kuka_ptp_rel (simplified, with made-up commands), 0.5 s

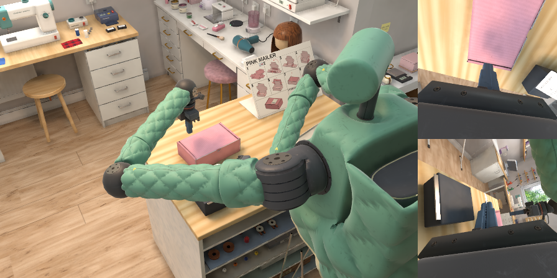R joints 80 13 -120 134 -16 -82 26, 490 201 160, 72 65 -27, 34 2 94, 0. L joints 67 42 -70 102 74 -97 -28, 785 194 162, 0 0 -100, -99 -10 0, 0. Torso joints 749. Base. Camera -520 751 1251, 70 -35 -63, -48 -88 -4

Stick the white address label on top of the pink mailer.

R: PTP_REL {A1 5.62, A2 9.51, A3 -0.95, A4 -5.06, A5 -1.16, A6 16.86, A7 3.86}
R: GRIP(0.1)
L: PTP_REL {A1 0.06, A2 0.09, A3 0.08, A4 0.08, A5 0.11, A6 -0.06, A7 -0.01}
SET_torso({t1 -1.6})
